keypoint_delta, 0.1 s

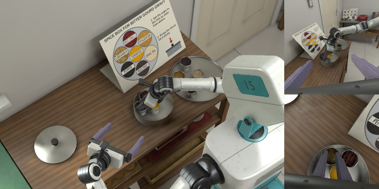R -42 1723 1049, -41 89 17, 38 0 93, 24. L -96 1463 765, 41 44 80, 90 -4 -44, 128. Base. Camera 1785, -2 84 54, 100 2 0

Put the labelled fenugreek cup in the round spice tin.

R500494500503500507497500493 B500500500
